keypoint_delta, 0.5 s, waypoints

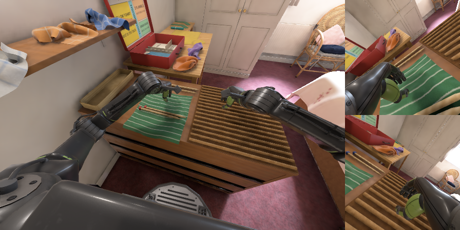R 253 396 410, -12 95 28, 20 -25 95, 30, tips 15 24 124, 21 69 125, 4 69 125, -13 70 122, -27 72 109. L -28 424 480, 6 99 14, -30 15 -94, 21, tips 15 -29 124, 21 -65 125, 4 -65 125, -13 -66 121, -28 -67 110. Base. Head 12 50. Camera 1174, 0 77 64, 100 0 0

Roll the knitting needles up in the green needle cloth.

R500500500500501495502499504t500500500i500500500m500499500r500500500l500500500 L568516637498497468504506476t500501500i500499500r500501500l500500500 B500500500 E499500
